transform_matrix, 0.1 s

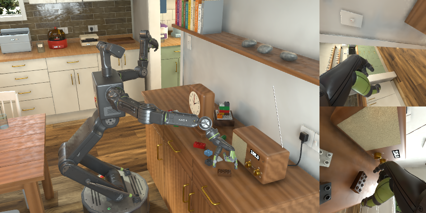R 441 -806 55, -24 -47 -85, 90 -44 0, 58, tips 15 -3 124, 15 96 125, 6 43 74, -10 40 66, -21 39 59. L 481 538 305, -8 61 -79, -99 -12 1, 26, tips 15 -18 124, 15 -75 126, 7 -43 74, -10 -40 66, -22 -39 59. Base. Camera -191 -1800 888, 27 87 -41, 95 -31 -2
right matrix: 0.374 0.897 -0.237 0.441 0.762 -0.442 -0.473 -0.806 -0.528 -0.004 -0.849 0.055; gripper: 0.058; thumb: 0.015 -0.003 0.124; index: 0.015 0.096 0.125; middle: 0.006 0.043 0.074; ring: -0.010 0.040 0.066; little: -0.021 0.039 0.059
left matrix: 0.091 -0.993 -0.079 0.481 -0.784 -0.120 0.610 0.538 -0.615 0.006 -0.789 0.305; gripper: 0.026; thumb: 0.015 -0.018 0.124; index: 0.015 -0.075 0.126; middle: 0.007 -0.043 0.074; ring: -0.010 -0.040 0.066; little: -0.022 -0.039 0.059
base: 0.000 0.000 0.000

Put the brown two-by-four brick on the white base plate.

right matrix: 0.373 0.897 -0.237 0.442 0.763 -0.442 -0.472 -0.803 -0.528 -0.004 -0.849 0.055; thumb: 0.016 -0.003 0.124; ring: -0.010 0.040 0.065
left matrix: 0.091 -0.993 -0.079 0.481 -0.784 -0.120 0.608 0.538 -0.613 0.006 -0.790 0.305; little: -0.021 -0.039 0.059
